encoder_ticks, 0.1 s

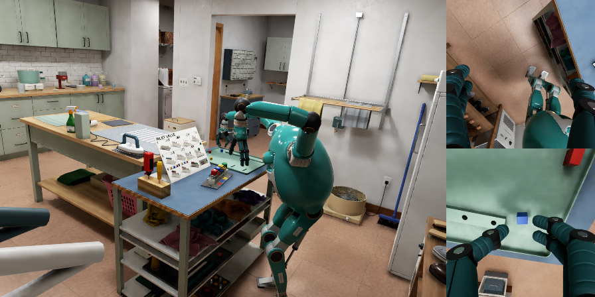R joints 61 104 -62 69 112 -74 3, 399 -668 885, 0 0 -100, 92 -38 0, 31, tips 0 -24 146, 12 23 147, -12 24 147. L joints 21 136 7 91 -45 94 -58, 398 425 1156, 0 0 -100, 35 -94 1, 126, tips 0 75 145, 12 -74 147, -12 -74 147. Torso joints 428. Base. Camera 553 1732 1597, -6 -95 -29, -100 4 7
2740,3235,1341,2832,3325,1201,2087,31,0,-24,146,12,23,147,-12,24,147,2290,3592,2127,3080,1537,3120,1387,126,0,75,145,12,-74,147,-12,-74,147,428,0,0,2048

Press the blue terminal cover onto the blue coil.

2751,3219,1296,2828,3333,1236,2097,31,0,-25,146,12,24,147,-12,24,147,2292,3591,2127,3080,1537,3122,1387,126,0,75,145,12,-74,147,-12,-74,147,428,0,0,2048
